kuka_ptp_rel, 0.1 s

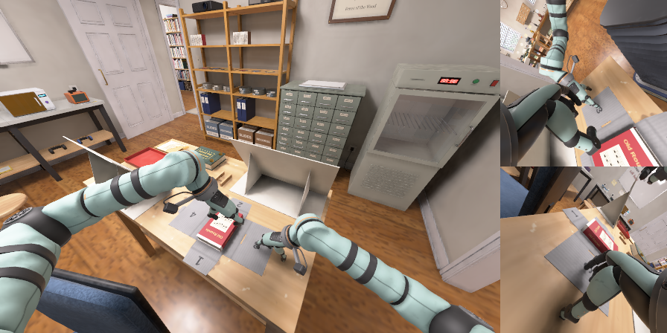R joints 45 30 -48 103 75 -75 12, 443 -2 11, 1 2 -100, 34 94 2, 53, tips 13 -7 103, 12 82 105, 5 37 63. L joints 62 60 -44 116 119 -89 -10, 434 130 168, 14 10 -98, 12 98 12, 29, tips 13 -11 91, 13 -68 92, 5 -37 62. Torso joints 233. Base. Camera 157 14 574, 80 12 -59, 14 -99 -2

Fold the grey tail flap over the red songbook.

R: PTP_REL {A1 -1.25, A2 1.90, A3 0.42, A4 1.94, A5 0.43, A6 0.24, A7 -0.29}
R: GRIP(47.9)
R: SET_index({index_x -0.2, index_y -1.0, index_z 0.0})
L: PTP_REL {A1 -0.67, A2 -1.07, A3 -0.54, A4 -0.56, A5 -0.86, A6 -0.05, A7 -1.70}
L: GRIP(18.6)
